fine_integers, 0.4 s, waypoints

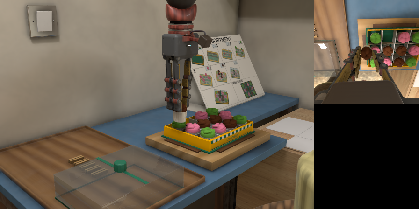R 389 -599 147, 0 0 -100, -39 -92 0, 32. Camera 125 243 393, 35 -89 -28, -93 -36 0
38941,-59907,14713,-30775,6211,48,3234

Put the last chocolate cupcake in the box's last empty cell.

38813,-63813,14607,-28652,12966,-4,2959
